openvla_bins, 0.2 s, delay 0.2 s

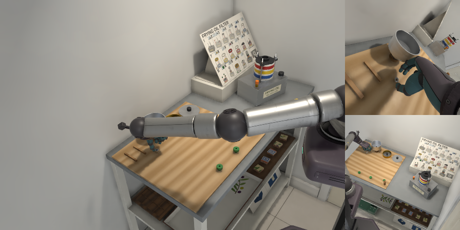R -73 133 1279, 10 77 63, 35 -62 70, 33, tips 15 23 124, 24 71 125, 6 71 125, -10 40 66, -21 39 60. Base. Camera 1769, -8 -81 -59

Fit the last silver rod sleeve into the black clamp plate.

129 133 132 128 128 128 87 128 128 128 128 128 128 128 128 128 128 128 128 128 128 128 128 128 128
